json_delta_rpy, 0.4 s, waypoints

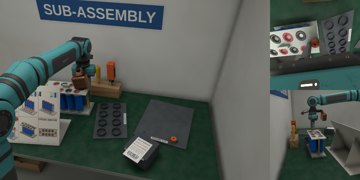R 720 46 965, 0 0 -100, 28 -96 0, 27. Camera -72 -461 1587, 78 23 -58, 30 -95 2

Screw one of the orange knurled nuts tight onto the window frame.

{"arm": {"position": {"x": 0.7, "y": 0.3, "z": 0.3}, "rotation": {"roll": 0.0, "pitch": 0.0, "yaw": 0.1}, "grip": 0.35}}
